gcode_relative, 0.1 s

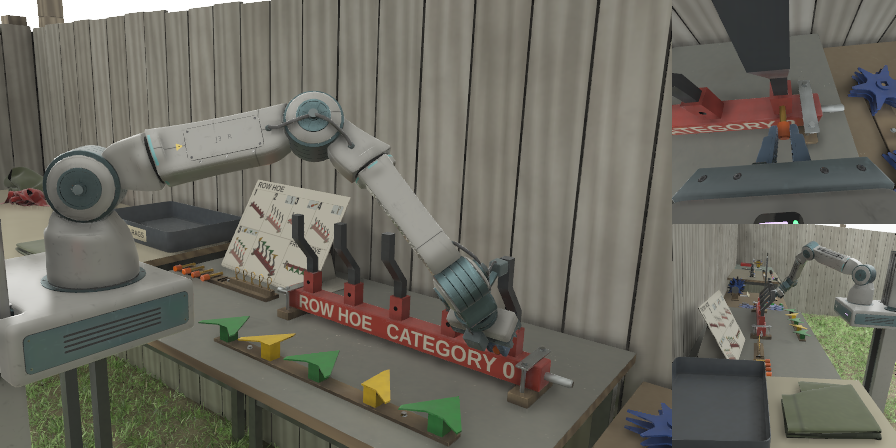R 554 -508 103, 71 0 -71, 0 -100 0, 16. Base. Camera -414 -930 552, 75 63 -22, 65 -76 2

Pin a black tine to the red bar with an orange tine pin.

G91 G1 X2.5 Y-0.3 Z-0.1 A0.0 B0.0 C0.0 S0.1
